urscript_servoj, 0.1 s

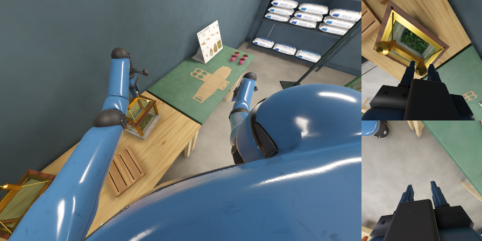R joints 53 44 52 0 -96 -131, 443 -690 104, 0 0 -100, 98 -20 0, 46. L joints -23 66 40 0 -106 84, 690 -41 286, 0 1 -100, 87 -49 0, 36. Torso joints 704. Base. Camera 92 -32 816, 48 -25 -84, -46 -89 0
servoj([0.9189, 0.7607, 0.9152, 0.0010, -1.6737, -2.2870]) # right
rq_move(129) # right
servoj([-0.4009, 1.1555, 0.7018, -0.0069, -1.8582, 1.4590]) # left
rq_move(159) # left
set_torso([0.704])
set_base([0.000, 0.000, 0.0000])

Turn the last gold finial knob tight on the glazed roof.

servoj([0.9188, 0.7603, 0.9161, 0.0010, -1.6741, -2.2869]) # right
servoj([-0.4006, 1.1553, 0.7006, -0.0064, -1.8582, 1.7331]) # left
rq_move(255) # left
set_base([0.000, 0.000, -0.0003])
